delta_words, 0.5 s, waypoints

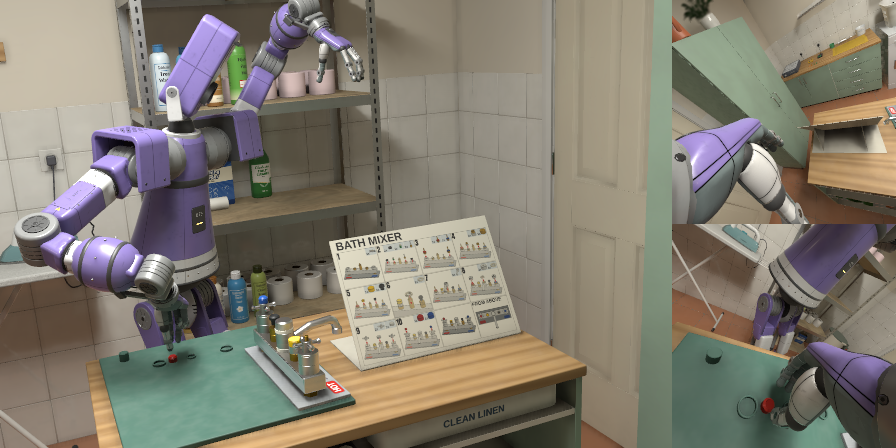R -424 641 1561, 0 100 0, 3 0 100, 29, tips 14 25 124, 24 69 125, 7 69 125, -10 40 66. L -2 88 2012, 0 100 0, -84 0 54, 96, tips 15 12 123, 21 -106 124, 4 -106 125, -13 -107 122. Base. Camera 704, -2 24 97, 100 7 0

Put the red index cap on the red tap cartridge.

R left 4 down 3 ccw 2 close 1t500500500m500501500r500500500 L right 0 B500500500
